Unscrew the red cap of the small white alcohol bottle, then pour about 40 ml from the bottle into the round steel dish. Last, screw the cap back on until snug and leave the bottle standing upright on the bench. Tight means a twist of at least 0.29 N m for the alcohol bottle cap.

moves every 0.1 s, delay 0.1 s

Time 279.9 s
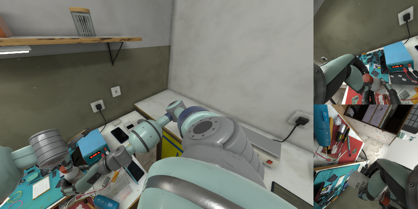C534 R413620300408526530474517405041t515516624i521573625m504571625r488569622e527580356 L413603301500600500594500467023t515472624i523434625m507434626r490460559e394543222

L501498499500450501500
L501498500500451501500r500499498
Re493499500 L501498500500451500500e524506527
L501499499500452501500
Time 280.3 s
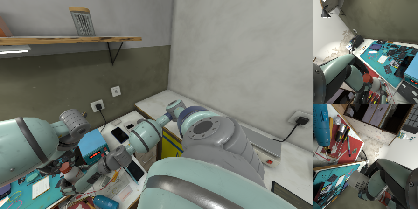C534 R413620300408526530474517405041t515516624i521573625m504571625r488569622e526579356 L413602301500600500592500539023t515472624i523434625m507434626r490458557e404542237

L501498499500458501500
L501498499500466501500
R502500499 L501498499500479501500
hold
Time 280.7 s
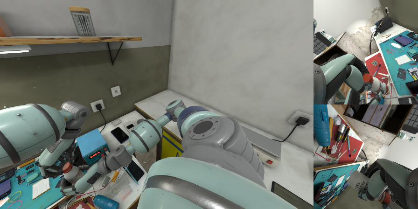C534 R413620300408526530474517405041t516516624i521573625m504571625r488568621e526579356 L412602301500600499548501588023t515472624i523434625m507434626r490458556e411539244

L502499498
hold
Lt502479493i499511497m499513495r500499500
L501499498500500500500t501492498i500504499m500505498
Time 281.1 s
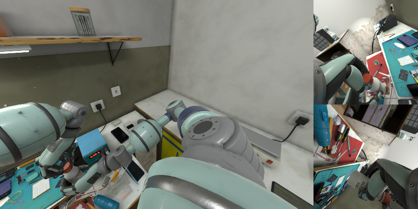C534 R413620300408526530474517405040t516516624i521573625m504571625r488568621e527579356 L413602301500600499546501589023t515472624i523434625m507434626r490458556e412538245

Lt500501500i500499500m501500500r500501500
Lm500499500r500501500
Li499499500m500499500
Lt500500499i499499500m500499500
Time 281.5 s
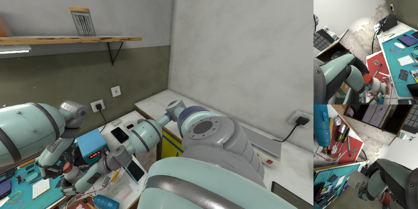C534 R413620300408526530474517405040t516516624i521573625m504571625r488568621e527579356 L412602301500600499546500589027t515474624i524433626m507432626r490458556e412538245

Lt500502500i500497500m500498500
Lt500506500i500493500m500493499r500501502
Lt500507500r500501505
Lt500505500i500496500m500496499r500501507
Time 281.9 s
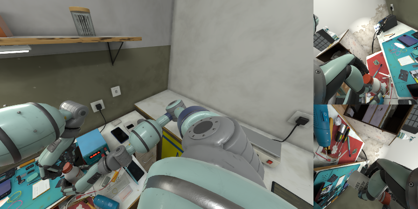C534 R413620300408526530474517405040t516516624i521573625m504571625r488568621e526579356 L412602301500600499546501589032t515476624i523429626m507429626r490458556e412538245

Li500499500r500501506
Lr500500505
L502499499500502500500r500500503
L502499498500513500500t500499500
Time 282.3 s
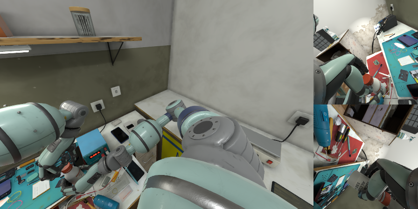C534 R413620300408526530474517405040t516516624i521573625m504571625r488568621e526579356 L412602301500600499546501589041t515481624i523425626m507425625r490460565e412538245

L502500498500526500500r500500501e494502495
L502500498500538500500e487505488
L502499498500547499500e481503481
L502499498500551499500e478504477
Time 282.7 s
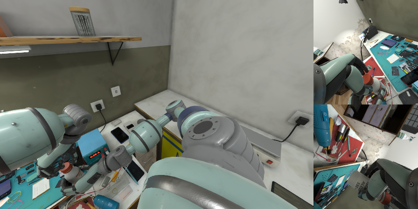C534 R413620300408526530474517405040t516516624i521573625m504571625r488568621e526579356 L413602301500600499579501561040t515481624i523425626m507425625r490460566e409538242

L501499498500552500500
L501500498500551500500
Rt500529493r500495498 L501499498500551499500
L502499498500551499500e476497461
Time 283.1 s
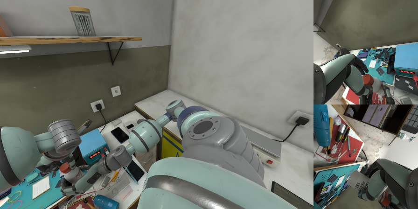C534 R413620300408526530474517405040t516516624i521573625m504571625r488568621e526579356 L413602301500600500599500488040t515481624i523425626m507425625r490460566e399535230

L502499498500551499500
L501500498499551499500
L501500499500551499500
L501500499500548499500
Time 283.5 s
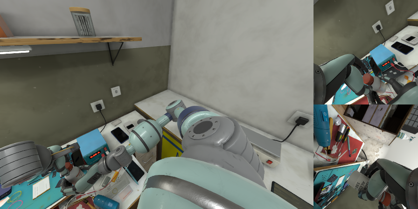C534 R413620300408526530474517405041t516516624i521573625m504571625r487568621e527579357 L413602301500600499570499429040t515481624i523425626m507425625r490460566e390532214

L501499499500544499500e493496476
L500499499500539499500e499487489
L500499499500533499500
L501498500500527499500e501496501
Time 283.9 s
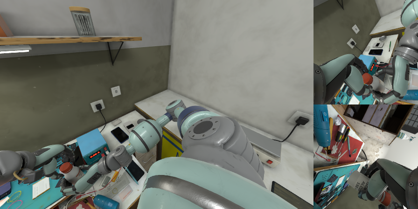C534 R413620300408526530474517405041t516516624i521573625m504571625r487568621e527579357 L413602300499600499505499400040t515481624i523425626m507425625r490460566e387528202

L501500500500516499500
hold
hold
hold
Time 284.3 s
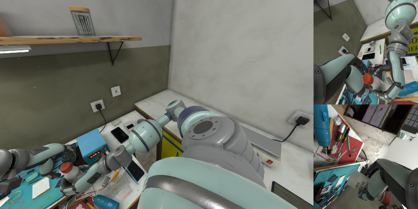C534 R413620300408526530474517405041t516516624i521573625m504571625r487568621e527579356 L412602301500600500485500401040t515481624i523425626m507425625r490460566e387526201

L504499498500498500500t500497500i500504500m500503500
L504500498500497500500t500496500i500506500m500505500e501502505
Li500506500
L503499499t500497500i500506500m500505500
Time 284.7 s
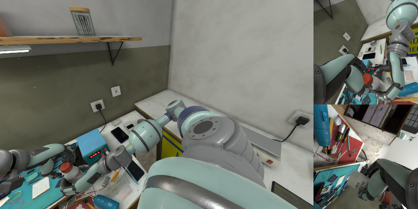C534 R413620300408526530474517405041t516516624i521573625m504571625r487568621e526579357 L413602300500600499488500401034t515478624i523430626m507429625r490460566e387525202

Rt499529493r500496499 Lt500497500i500506500m500505500
L503500499500498500500t500497500i500506499m500505500
L502500499500488501500t500497500i500500499m500505500e497514501
L502500498500477501500t500496499i500503499m500502499e497518503
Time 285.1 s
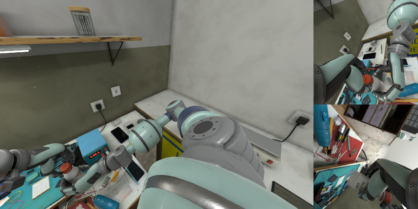C534 R413620300408526530474517405040t514516624i521573625m504571625r487569621e526579357 L413602301501600500489500401027t515476624i524434626m507433625r490460566e387524202

L502500498500466501500t501488498i499507499m499504498r500500498e497530507
L502500499500459501500t502481495i499511497m499508496r500500497e499536513
L502499500500453500500t502481495
L503499500500450500500t502481495i498512497m500510497r500500497
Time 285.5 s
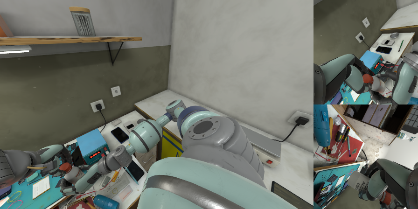C534 R413620300408526530474517405041t514516624i521573625m504571625r487569621e526579357 L413602301500600499542499409024t515474624i524435625m506434625r490460564e386534204

L503498500500448501500m500510497r500500497
L503499500500448502500
L502499500500448501500t503481494r500500497e523505544
L502499500499448501500
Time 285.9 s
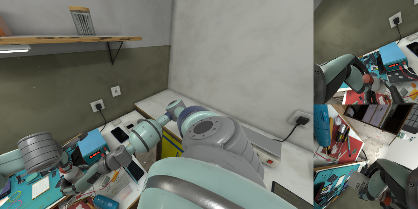C534 R413619300408526530474517405041t514516624i521573625m504571625r487569621e526579357 L413602301500600500593500463024t515474624i524436626m506435625r490460561e392537220

Rt502529493m501491497 L502499500499448501500e525507537
L503499500500448501500r500499498
L502498500500448501500
Re493501500 L502499499500448500500e525504527
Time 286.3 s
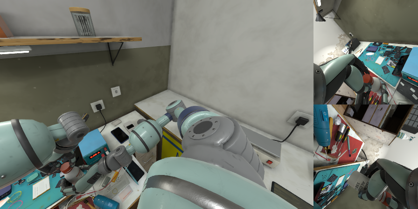C534 R413620300408526530474517405041t515516624i521573625m504571625r487568621e527579356 L413602301500600500596500530024t515474624i524436626m506435626r490459558e403540235

L502499499500453500500t502481495r500499499
L501498499500461501500
L502497498500474501500
L502496499500488500500
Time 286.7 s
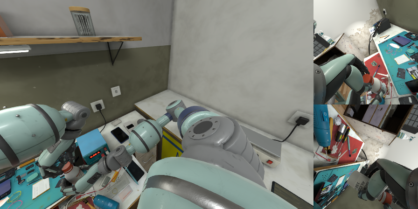C534 R413620300408526530474517405041t516516624i521573625m504571625r487568621e527579356 L413602301500600499555500584024t515474624i524436626m506435626r490458557e411539244

L502496498
hold
L501499499
hold
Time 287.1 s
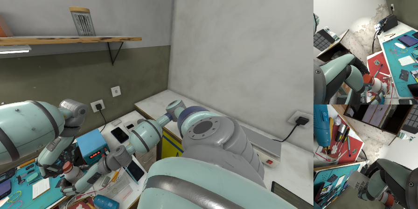C534 R413620300408526530474517405041t516516624i521573625m504571625r487568621e527579356 L413601301500600499545500589024t515474624i524436626m506435626r490458557e412537245

hold
Rt499530492 L502498498
L502495498
L502490498
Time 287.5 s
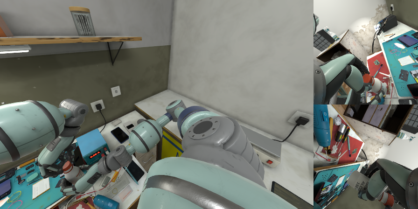C534 R413620300408526530474517405041t516516624i521573625m504571625r487568621e527579356 L413600301500600499546501589024t515474624i524436626m506435626r490458557e412537245

L502487498
L502488498
L501491499
L502495499
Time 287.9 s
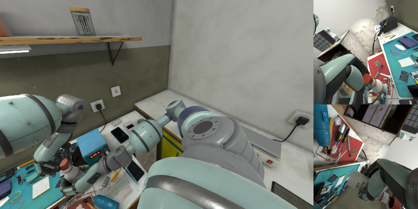C534 R413620300408526530474517405040t515516624i521573625m504571625r487568621e527579356 L413596301500600499546500589024t515474624i524436626m506435625r490458557e412533245

hold
hold
R502499500
R503499504500502500500
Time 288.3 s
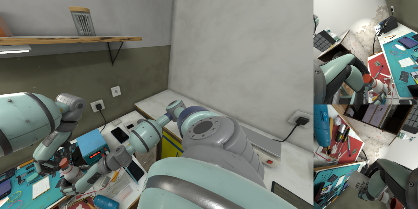C534 R413620300408526530474517405040t515516624i521573625m504571625r487568621e527579356 L413595301500600499546500589024t515474624i524436626m506435625r490458557e413532245

R506500510500505500500
R510500519499509499500
R514500529499513499500e513497501
R517500536499516499500e515495501
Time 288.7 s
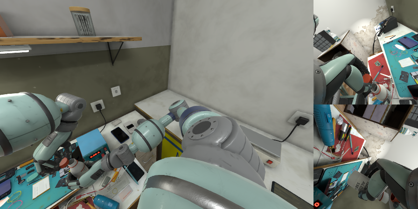C534 R416620307412527539465516408040t515516624i521573625m504571625r487568621e530579356 L413595301500600499546500589024t515474624i524436626m506435625r490458557e413532245

R518500538498518499500
R518500539498519499500
R518500539499518498500
R518500540499518498500 L501499498
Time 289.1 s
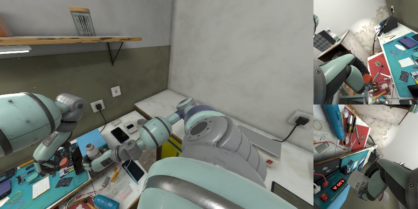C534 R424621324426530559442515420040t515516624i521573625m504571625r487568621e540577357 L413595301500600499546500589024t515474624i524436626m506435625r490458557e413532245

R517500540499518499500
R517501540499519499500
R517501539498519498500
R517501539497518498500e499493503
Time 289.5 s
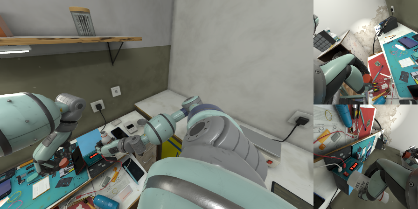C534 R431621343445534576423515438040t515516624i521573625m504571625r487568621e546574357 L413595301500600499546500589024t515474624i524436626m506435625r490458557e413532245

R517502539497518498500
R516503539496518498500
R516504537495517498500
R516504535494517499500
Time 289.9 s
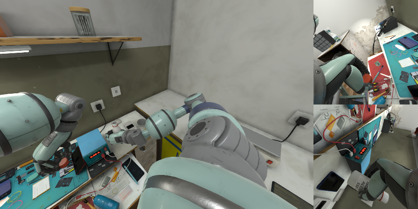C534 R438622358465539585411515457040t515516624i521573625m504571625r487568621e549570358 L413595301500600499546500589024t515474624i524436626m506435625r490458557e413532245

R516505534492517499500
R515506532491516499500
R515507531491516499500
R514508529490515499500
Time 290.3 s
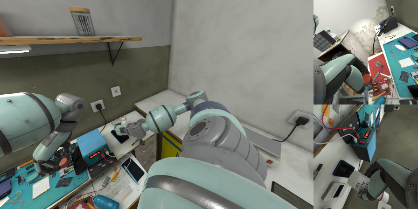C534 R446626375490551585403512481040t515516624i521573625m504571625r487568621e550567358 L413595301500600499546500589024t515474624i524436626m506435625r490458557e413532245

R514509527488514499500
R513510525487513500500
R512511523487512501500
R511512520486511501500
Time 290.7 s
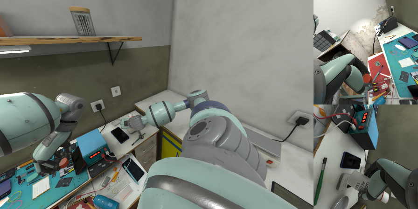C534 R451630385505564577401512497040t515516624i521573625m504571625r487568621e551565358 L413595301500600499546500589024t515474624i524436626m506435625r490458557e413532245

R511512517486510501500
R510512516485510502500t501529493m500492497r501496499
R510511514484509502500
R509510512484508503500
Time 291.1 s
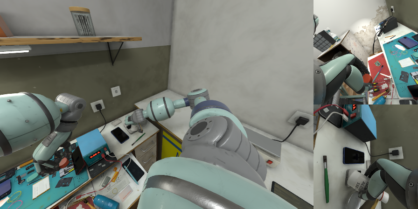C534 R456638394515581557401511512041t515516624i521573625m504571625r487568621e551564359 L413595301500600499546500589024t515474624i524436626m506435625r490458557e413532245

R507509510484506503500
R506508507483505504500
R505507504484504504500e487502503
R503505502486503504500
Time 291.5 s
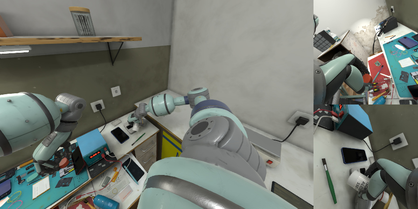C534 R458642397516592536402510517041t515516624i521573625m504571625r487568621e551563359 L413595301500600499546500589024t515474624i524436626m506435625r490458557e413532245

R502503500489501504500
R502502498493500503500
R502500498496500502500
hold
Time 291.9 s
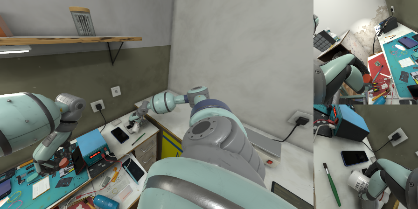C534 R458644397511598519402508517041t515516624i521573625m504571625r487568621e551562359 L413595301500600499546500589024t515474624i524436626m506435625r490458557e413532245

R501499499
hold
hold
R501501497495501501500
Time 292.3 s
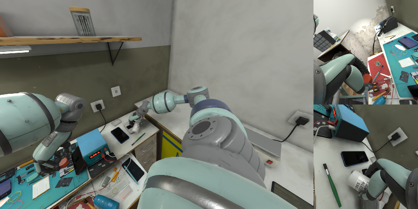C534 R458644397510598518402507517041t515516624i521573625m504571625r487568621e551562359 L413595301500600499546500589024t515474624i524436626m506435625r490458557e413532245

R501503497490501502500
R501504498488501504500
R501505499488500504500t502532492i500482496m500490498r500497500
R502505499489500504500
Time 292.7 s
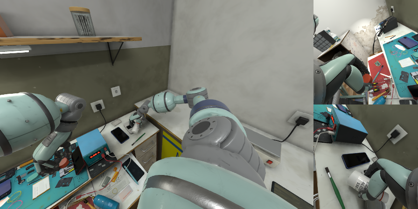C534 R458646396508600506402506517041t515516624i521573625m504571625r487568621e550563359 L413595301500600499546500589024t515474624i524436626m506435625r490458557e413532245

R502503500490500504500
R502502500492501503500
R501502499493501502500
R501501500494500502500i499481495m500489496r501496499
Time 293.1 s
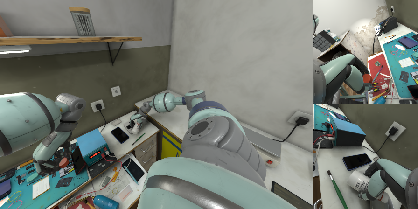C534 R458648396502600490401504517040t515517624i521573626m504571626r487569622e548566359 L413595301500600499546500589024t515474624i524436626m506435625r490458557e413532245

R502500500495500503500
R502501500495500502500
R502501500495500502500
Li498513496r500499499
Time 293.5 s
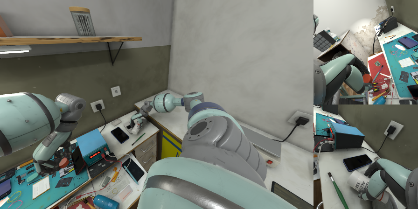C534 R458649396499598482401502516040t515516624i521573625m503571625r488569622e546568359 L413595301500600499546500589024t515474624i524436626m506435625r490458557e413532245

hold
R501498499500500500500
hold
hold
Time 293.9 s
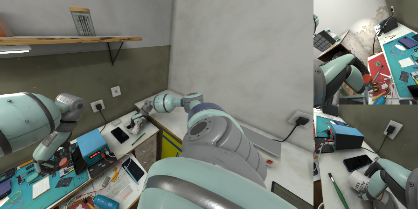C534 R458649396498598480401502516040t515516624i521573625m503571625r488569622e546569359 L413595301500600499546500589024t515474624i524436626m506435625r490457556e413532245

hold
hold
hold
hold
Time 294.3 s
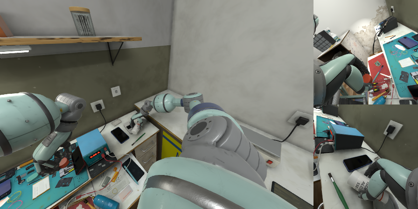C534 R458649396498598480401502516040t515516624i521573625m503571625r488569622e546569359 L413595301500600499546500589024t515474624i524436626m506435625r490457556e413532245

hold
hold
hold
hold
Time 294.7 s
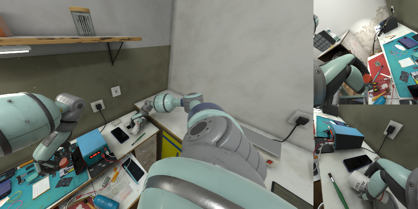C534 R458649396498598480401502516040t515516624i521573625m503571625r488569622e546569359 L413595301500600499546500589024t515474624i524436626m506435625r490457556e413532245

hold
R502499499501500500500
R501497498505500498500
R501495496511500496500
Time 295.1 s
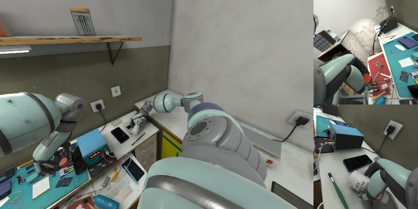C534 R458649396499598481401502516040t515516624i521573625m503571625r488569622e546569359 L413595301500600499546500589024t515474624i524436626m506435625r490457556e413532245

R501492497515500495500
R500491497517500494500
R500491497517500494500
R500491497515500495500
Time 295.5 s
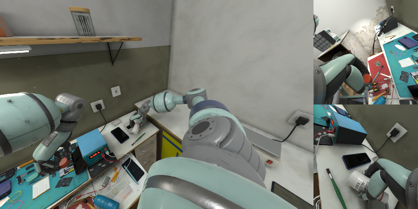C534 R458646396507600503402506517040t515516624i521573625m503571625r488569622e549564359 L413595301500600499546500589024t515474624i524436626m506435625r490457556e413532245

R501494499509500497500
hold
hold
hold
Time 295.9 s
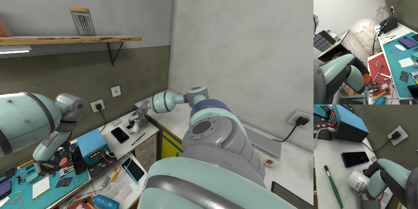C534 R458645396511598514402508518040t515516624i521573625m503571625r488569622e550562360 L413595301500600499546500589024t515474624i524436626m506435625r490457556e413532245

hold
hold
hold
hold
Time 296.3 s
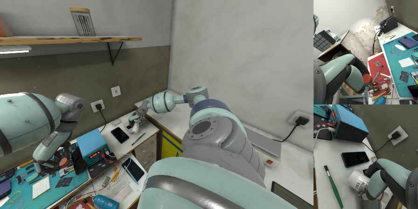C534 R458645396511598514402508518040t515516624i521573625m503571625r488569622e550562360 L413595301500600499546500589024t515474624i524436626m506435625r490457556e413532245

hold
hold
hold
hold
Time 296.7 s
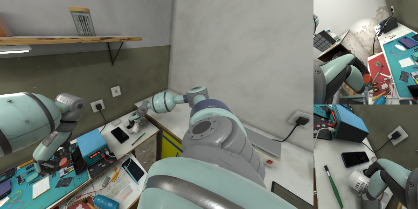C534 R458645396511598514402508518040t515516624i521573625m503571625r488569622e550562360 L413595301500600499546500589024t515474624i524436626m506435625r490457556e413532245

R502502499495499503500
R502504500490499505500
R502505501488500505500
R502505500487500505500
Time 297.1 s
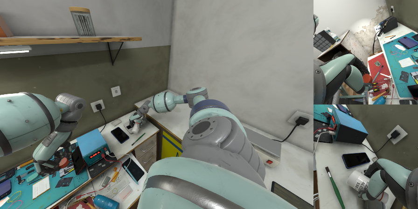C534 R458646396506600505402505516040t515516624i521573625m503571625r488569622e550562360 L413595301500600499546500589024t515474624i524436626m506435625r490457556e413532245

R502505500488500504500
R502504501489501504500
R502503500490501504500e479515501
R502502500491500504500
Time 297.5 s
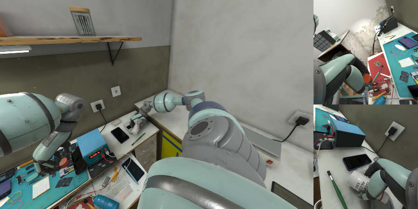C534 R458649396500599487401502516040t515516624i521573625m503571625r488569622e547566359 L413595301500600499546500589024t515474624i524436626m506435625r490457556e413532245

R501500500493500503500
R501499500495500502500
R502498500
R502499498499500500500
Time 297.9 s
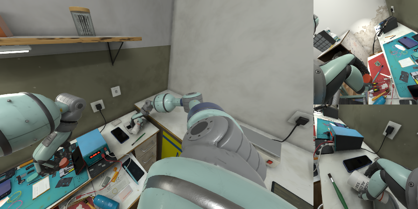C534 R458649396496598478401500516040t515516624i521573625m503571625r488569622e545569359 L413595301500600499546500589024t515474624i524436626m506435625r490457556e413532245

hold
hold
hold
hold
